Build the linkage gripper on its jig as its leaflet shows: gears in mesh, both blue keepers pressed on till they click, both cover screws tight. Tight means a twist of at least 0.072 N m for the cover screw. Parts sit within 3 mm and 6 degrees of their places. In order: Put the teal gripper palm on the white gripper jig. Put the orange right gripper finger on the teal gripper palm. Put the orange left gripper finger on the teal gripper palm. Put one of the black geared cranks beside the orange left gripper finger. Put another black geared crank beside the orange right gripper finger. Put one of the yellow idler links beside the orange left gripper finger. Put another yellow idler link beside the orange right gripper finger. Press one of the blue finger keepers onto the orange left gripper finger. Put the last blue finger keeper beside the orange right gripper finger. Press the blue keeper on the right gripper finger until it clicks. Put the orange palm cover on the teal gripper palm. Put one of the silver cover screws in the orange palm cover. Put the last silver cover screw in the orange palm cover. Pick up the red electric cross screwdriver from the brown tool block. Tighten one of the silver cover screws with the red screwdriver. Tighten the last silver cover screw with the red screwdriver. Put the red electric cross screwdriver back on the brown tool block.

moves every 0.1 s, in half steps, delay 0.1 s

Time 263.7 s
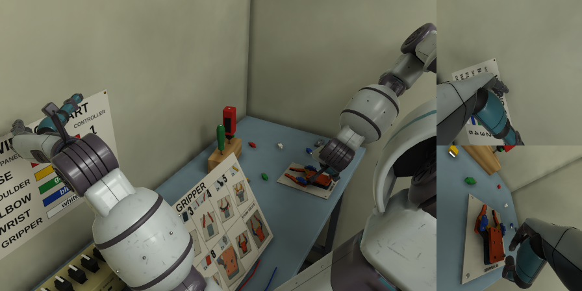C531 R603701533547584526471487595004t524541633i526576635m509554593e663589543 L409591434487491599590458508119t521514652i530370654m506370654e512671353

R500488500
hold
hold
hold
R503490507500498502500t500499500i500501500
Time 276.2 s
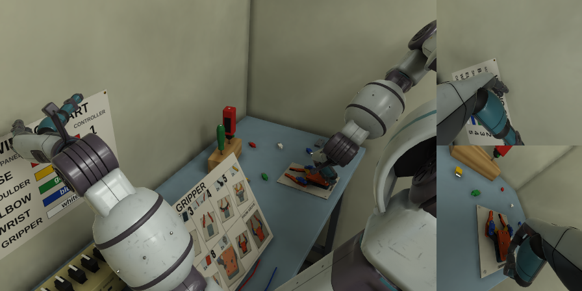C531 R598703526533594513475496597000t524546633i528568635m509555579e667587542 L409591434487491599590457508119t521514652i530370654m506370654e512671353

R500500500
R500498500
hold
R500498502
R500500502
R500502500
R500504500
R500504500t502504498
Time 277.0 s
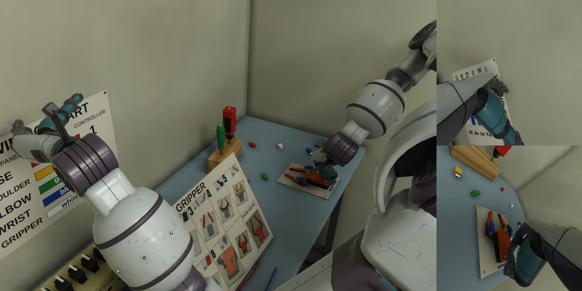C531 R598703526533594512475496597000t524546633i528568635m509555579e668587542 L409591434487491599590458508119t521514652i530370654m506370654e512671353

hold
hold
hold
R500504500
hold
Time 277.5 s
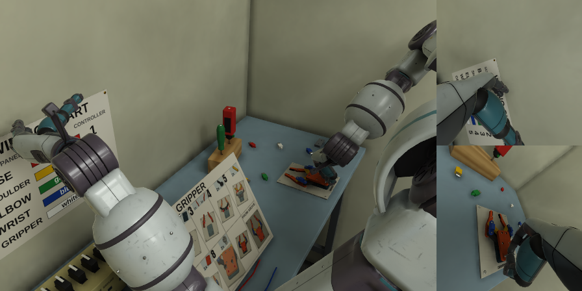C531 R598703526533594513475496597000t524546633i528568635m509555579e667587542 L409591434487491599590457508119t521514652i530370654m506370654e512671353

hold
hold
R502500500
R502498500
R502498500
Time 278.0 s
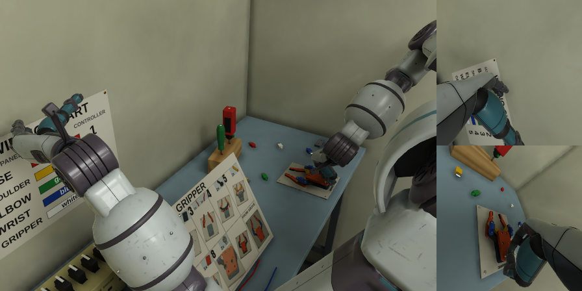C531 R598703526533594513475496597000t525546633i528568635m509555579e667587542 L409591434487491599590457508119t521514652i530370654m506370654e512671353

R502496502
hold
hold
hold
hold
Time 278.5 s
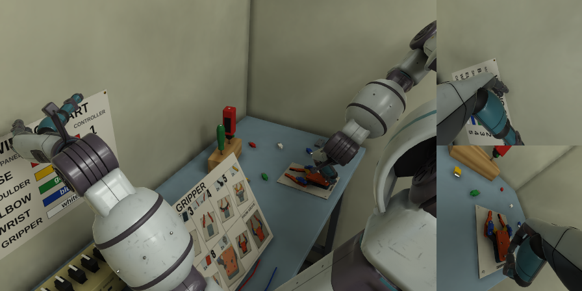C531 R599702527533594513475496597000t525546633i528568635m509555579e668587541 L409591434487491599590458508119t521514652i530370654m506370654e512671353

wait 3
R500500498507500495500
R498500498514500491500
R498502498512500490500
hold
hold
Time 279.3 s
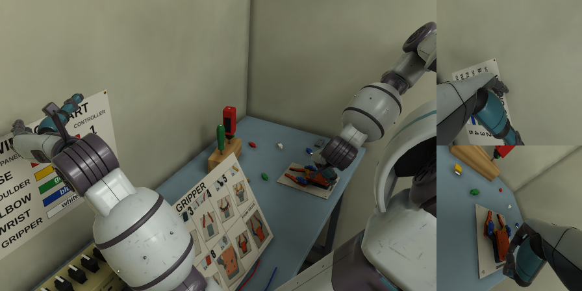C531 R599702526537591518475491596000t525546633i528568635m509555579e663589543 L409591434487491599590457508119t521514652i530370654m506370654e512671353

hold
hold
hold
hold
hold
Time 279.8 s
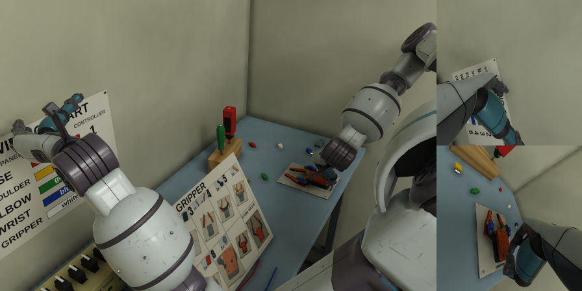C531 R599702526538591519475490596000t525546633i528568635m509555579e663589543 L409591434487491599590458508119t521514652i530370654m506370654e512671353

R500502500
R500504500
R500504500
R500504500
hold
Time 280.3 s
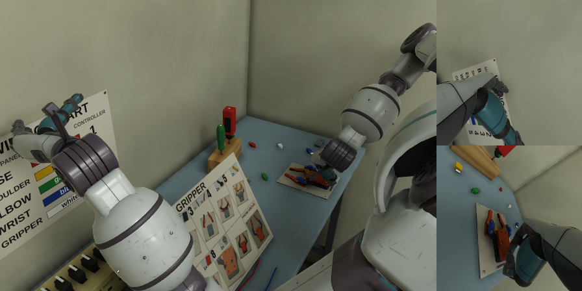C531 R599703526538591519475490596000t525546633i528568635m509555579e662590543 L409591434487491599590457508119t521514652i530370654m506370654e512671353

R500502500
hold
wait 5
R500502500
hold
R500504500
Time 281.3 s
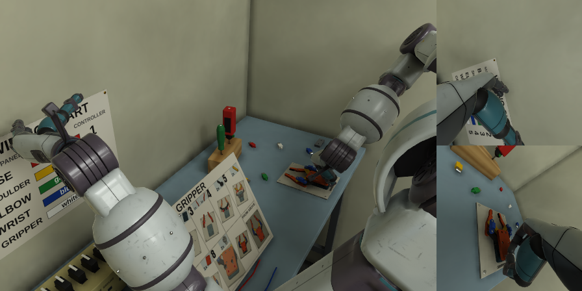C531 R599704526538591519475490596000t525546633i528568635m509555579e662590543 L409591434487491599590458508119t521514652i530370654m506370654e512671353

hold
hold
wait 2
R500502500
R500504500
hold
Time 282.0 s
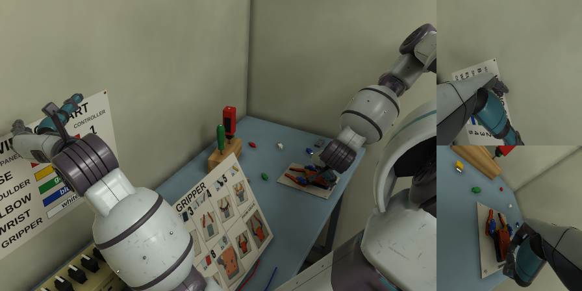C531 R599704526538591519475490596000t525546633i528568635m509555579e662590543 L409591434487491599590458508119t521514652i530370654m506370654e512671353

R500502500t499504499
hold
hold
Rt500504498
hold
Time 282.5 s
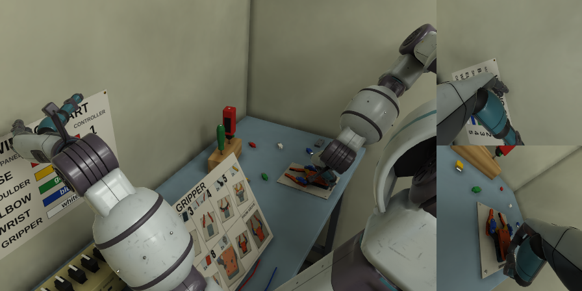C531 R599705527538591519475490596000t524546633i528568636m509555579e661590543 L409591434487491599590457508119t521514652i530370654m506370654e512671353

hold
Rt500502499i500498499
Rt500500501i500499500
Rt500499500i500501500
hold
Rt500498500i500502500
Rt500498500i500502500
Rt500495500i499506500m500499504
Ri499506500m500499508
Rt500497500m500499510
Rm500500508
Rm500500506
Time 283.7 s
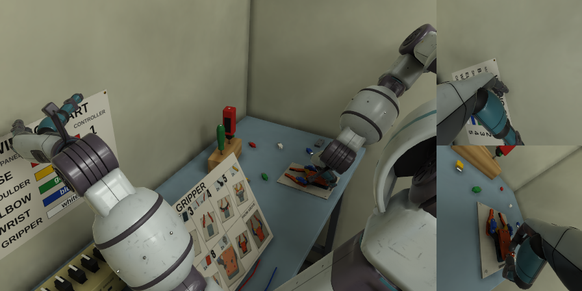C531 R599705527538591519475490596004t524541634i527575636m509554586e661590543 L409591434487491599590457508119t521514652i530370654m506370654e512671353

Rm500500504
hold
hold
R500498500
R500496500
R500488500
